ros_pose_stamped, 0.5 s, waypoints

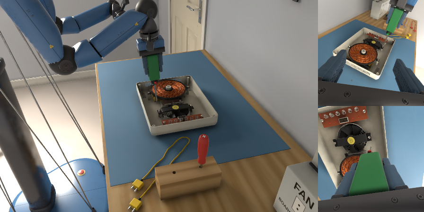R 503 -132 220, 6 1 -100, -100 0 -6, 46. L 488 178 255, 34 -87 -35, -93 -36 0, 94. Base. Camera 322 -1040 690, 18 80 -57, 97 -24 -3
right_pose: {position: {x: 0.5030, y: -0.1325, z: 0.2197}, orientation: {x: -0.706, y: 0.708, z: -0.017, w: 0.023}}
right_gripper: {position: 0.0463}
left_pose: {position: {x: 0.4877, y: 0.1777, z: 0.2553}, orientation: {x: 0.677, y: -0.464, z: 0.472, w: 0.321}}
left_gripper: {position: 0.0940}
base: {forward: 0.0000, left: 0.0000, turn_left: 0.000}

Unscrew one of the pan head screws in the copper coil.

right_pose: {position: {x: 0.4938, y: -0.0365, z: 0.2222}, orientation: {x: -0.706, y: 0.708, z: -0.006, w: 0.015}}
right_gripper: {position: 0.0365}
left_pose: {position: {x: 0.4863, y: 0.1786, z: 0.2555}, orientation: {x: 0.677, y: -0.464, z: 0.473, w: 0.321}}
base: {forward: -0.0001, left: 0.0000, turn_left: 0.000}
